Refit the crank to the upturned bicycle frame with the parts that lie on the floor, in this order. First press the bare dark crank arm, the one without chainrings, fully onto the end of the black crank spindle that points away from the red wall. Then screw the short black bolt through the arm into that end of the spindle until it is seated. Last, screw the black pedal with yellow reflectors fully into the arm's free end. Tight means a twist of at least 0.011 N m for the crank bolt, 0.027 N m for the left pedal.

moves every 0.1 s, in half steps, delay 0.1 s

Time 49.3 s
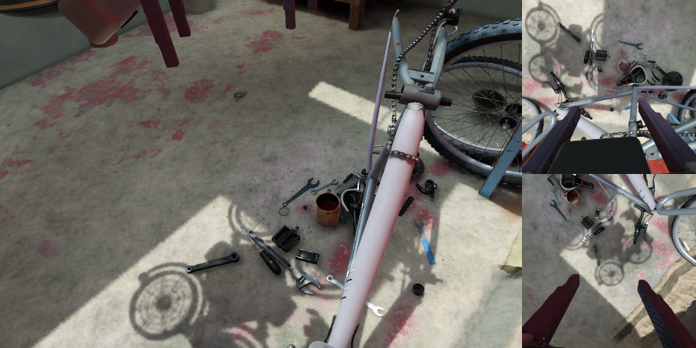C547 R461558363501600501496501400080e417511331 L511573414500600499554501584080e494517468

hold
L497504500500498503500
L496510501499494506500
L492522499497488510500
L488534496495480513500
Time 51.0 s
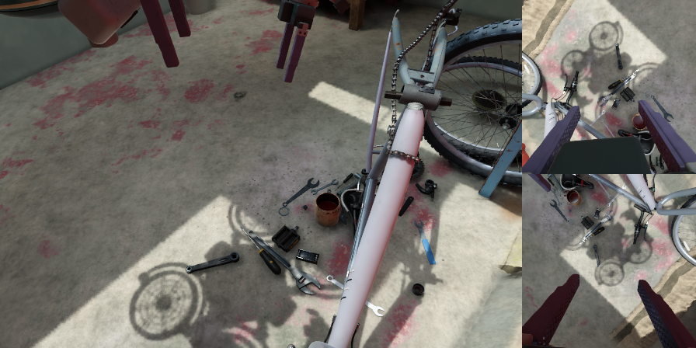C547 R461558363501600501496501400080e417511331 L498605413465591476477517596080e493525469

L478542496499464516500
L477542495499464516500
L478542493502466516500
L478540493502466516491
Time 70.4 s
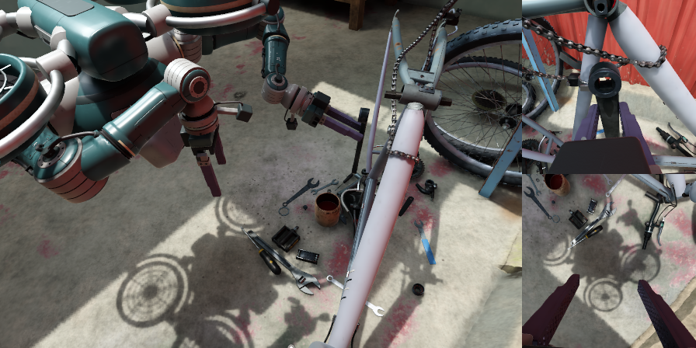C547 R461631363501600501496501400080e417584331 L545639398585541467466494406027e492596471

L512460499497510492500
L516446498497514490500
L518442497496514488500
L518446497496514488500
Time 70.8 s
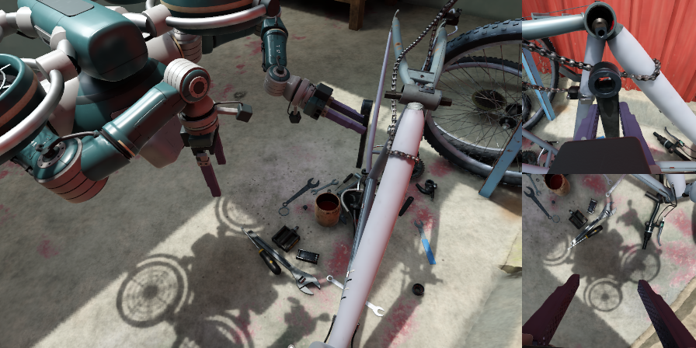C547 R461631363501600501496501400080e417584331 L547631398584536459458494409027e489593476

L518464497497510492500
L518478494
L514490495499502498500
L509496496
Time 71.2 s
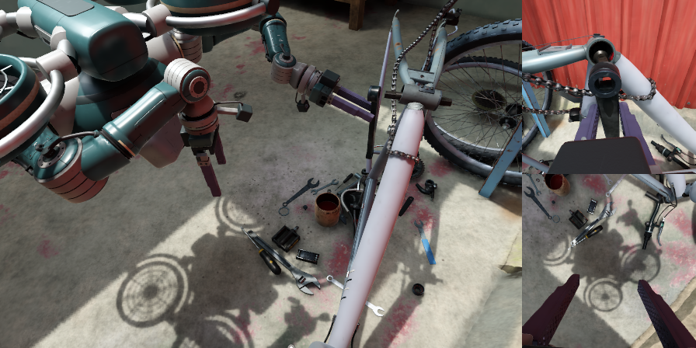C547 R461631363501600501496501400080e417584331 L551624397583532454453495412027e488592477

hold
hold
hold
L503500500
L506500498
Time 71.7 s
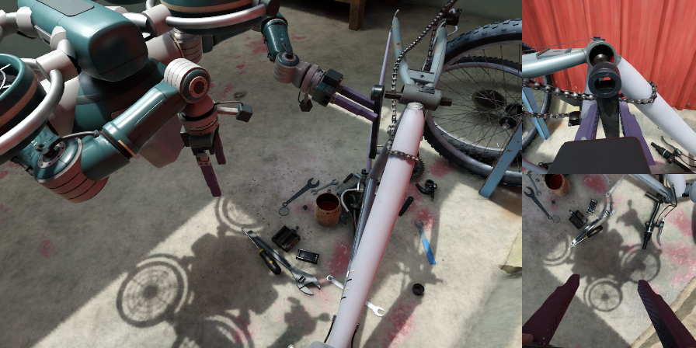C547 R461631363501600501496501400080e417584331 L551624397583531453452495412027e488592477

L506500498
L505500497
hold
L500498497
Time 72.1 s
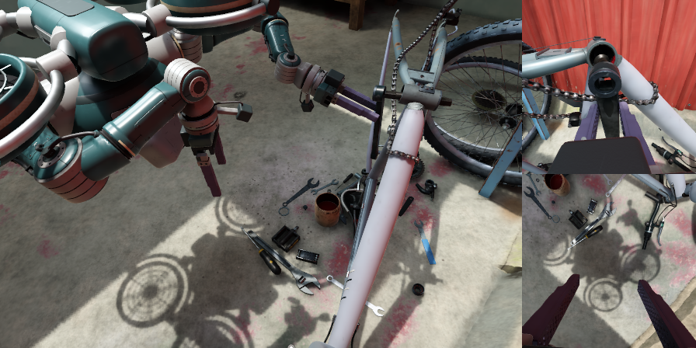C547 R461631363501600501496501400080e417584331 L552624396583531453452495412027e489592476

L499498496
L501498494
L502496496
hold
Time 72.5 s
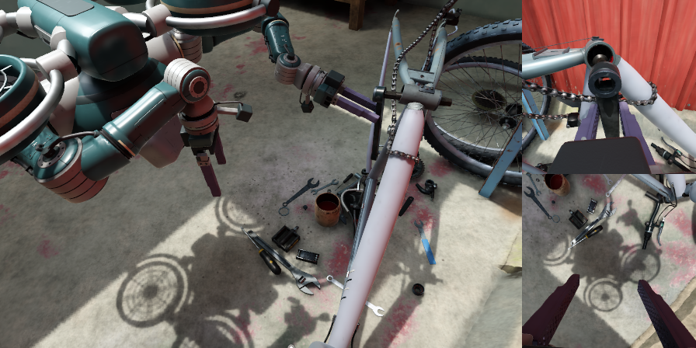C547 R461631363501600501496501400080e417584331 L552624396583531453452494412027e489592476

L503494498
hold
L504494499500498500500
hold
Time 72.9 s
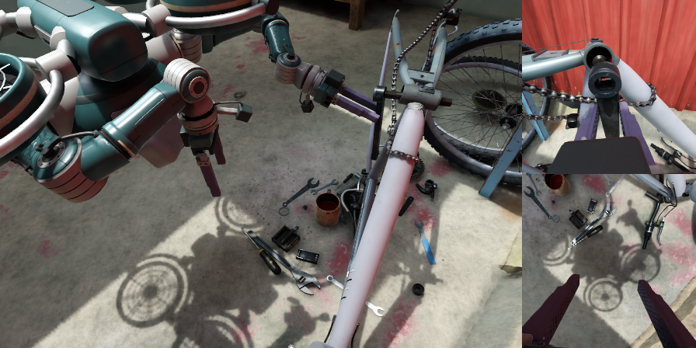C547 R461631363501600501496501400080e417584331 L552624395583531453453494412027e489592476

L503498500501496502500
L503500500501496504500
L503500498501496504500
L504500499503496505500
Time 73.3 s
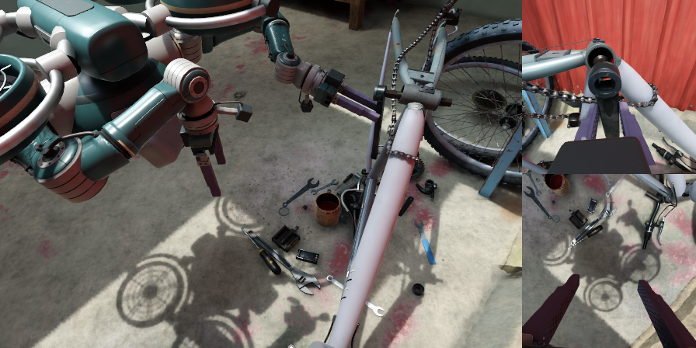C547 R461631363501600501496501400080e417584331 L552623396583533456455494411027e490592475

L504500499503494505500
L506498501502494506500
L504498499502492506500
L506500498503492508500
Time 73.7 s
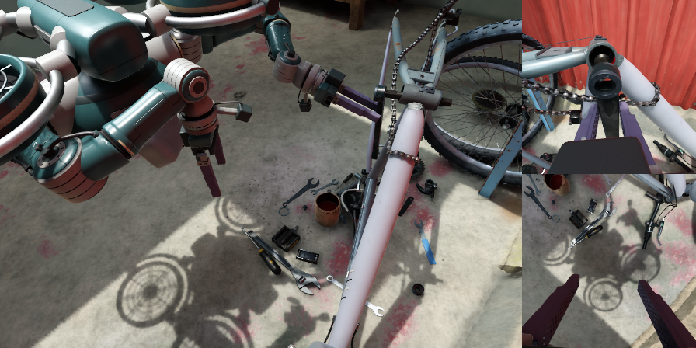C547 R461631363501600501496501400080e417584331 L552623396584537460459494409027e491593473

L506500498503492508500
L506498498503492508500e513492484
hold
hold
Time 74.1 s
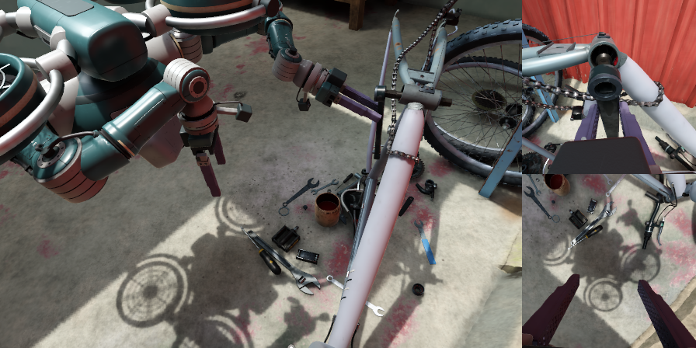C547 R461631363501600501496501400080e417584331 L553624396584542466465494407027e493592470

hold
L503500498500500500500
L503498498
hold
L503498500502500499500
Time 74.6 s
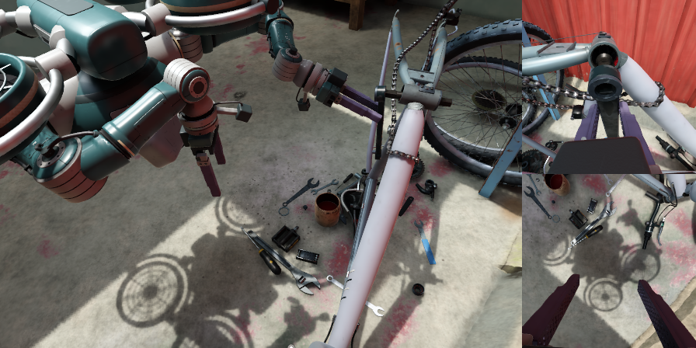C547 R461631363501600501496501400080e417584330 L553624396584542466465494406027e493592470

hold
L501498502504500499500
hold
L500498500503500498500
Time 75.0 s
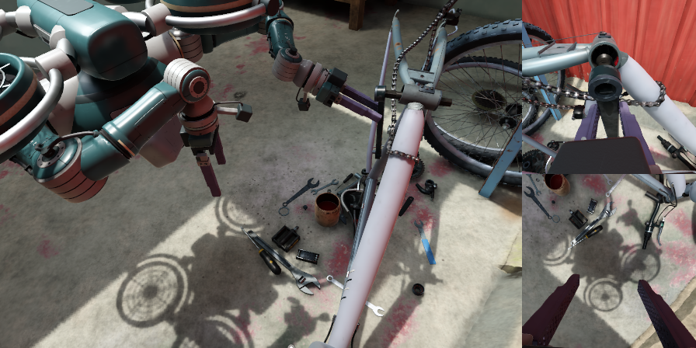C547 R461631363501600501496501400080e417584330 L553624396584543467465497406027e493592470

hold
hold
hold
L501498502500500500500
L501498502501500502500
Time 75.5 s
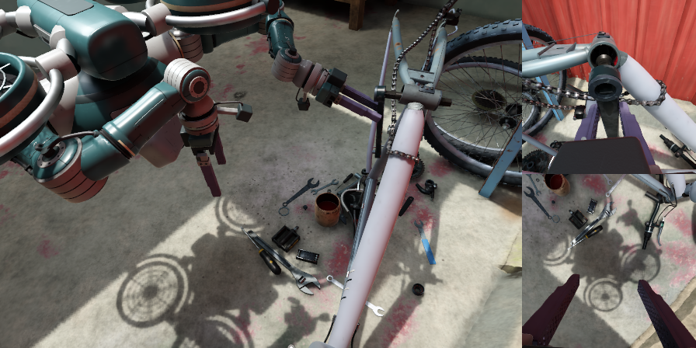C547 R461631363501600501496501400080e417584330 L553624396585542468465498406027e493592470

hold
L500498500501500502500
L500500500502500503500
L500498500502500503500
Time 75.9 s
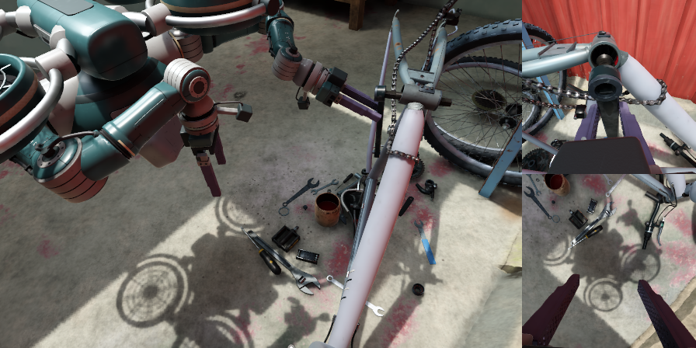C547 R461631363501600501496501400080e417584330 L553624396584544468465498406027e493591470

L500498500502500503500
L500498500501500504500
L500498500501500504500
L501498502501500504500
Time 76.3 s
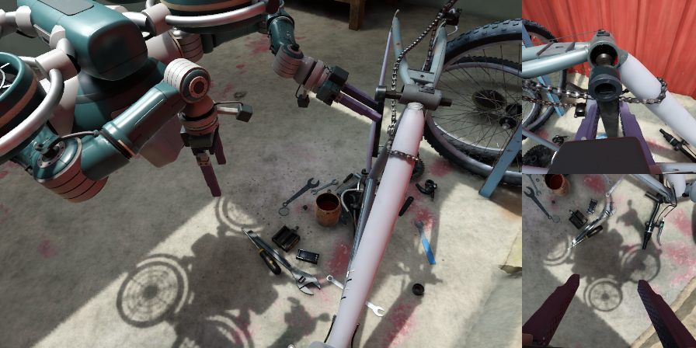C547 R461631363501600501496501400080e417584330 L552624396582548469465498406027e493591470

L501498502502500503500
L500498500502500503500
L500498500501500504500
L500498500501500504500
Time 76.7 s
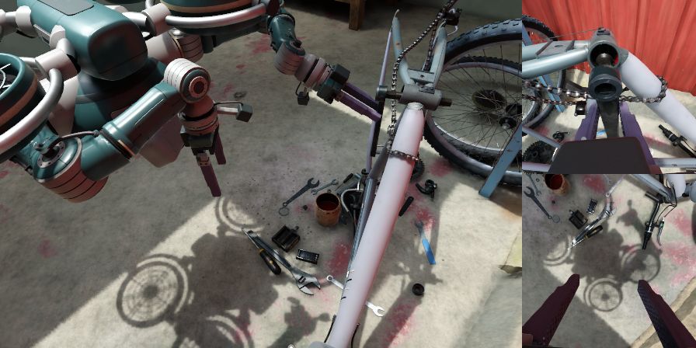C547 R461631363501600501496501400080e417584330 L552624396581551470465499406027e493591469

L503498500502500503500
L503498500502500503500
hold
hold
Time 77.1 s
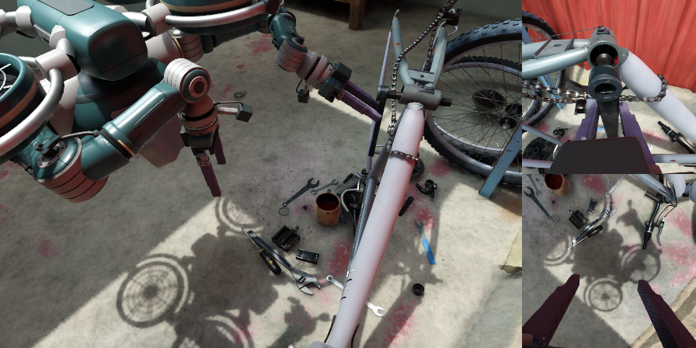C547 R461631363501600501496501400080e417584330 L552624397579554470465499406027e494590469

hold
hold
L506500498
L512500496500498500500
L514500495500498503500
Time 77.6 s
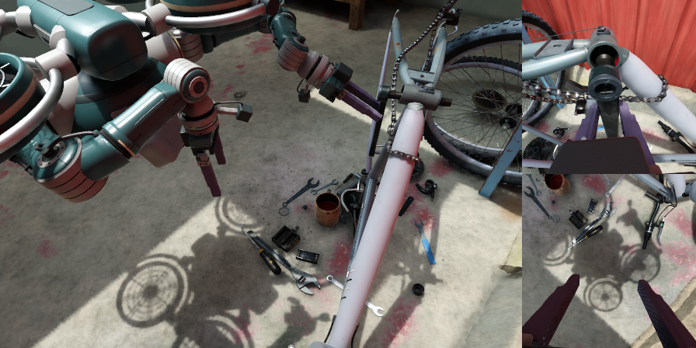C547 R461631363501600501496501400080e417584330 L554624396579554471466499406027e494591468

L514500495
L514500495501500502500
L512500496
L512500496
